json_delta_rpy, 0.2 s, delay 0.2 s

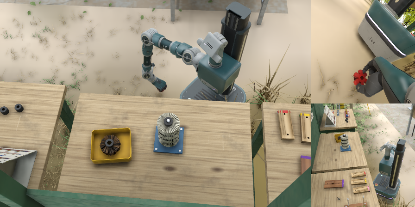R 117 -398 74, 0 -2 -100, -44 90 -2, 21, tips 15 21 124, 15 69 125, 7 45 64, -10 41 57, -22 41 51. Base. Camera 1092 597 2329, -33 -36 -87, -68 73 -5

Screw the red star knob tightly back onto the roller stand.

{"arm": {"grip": 0.06}}
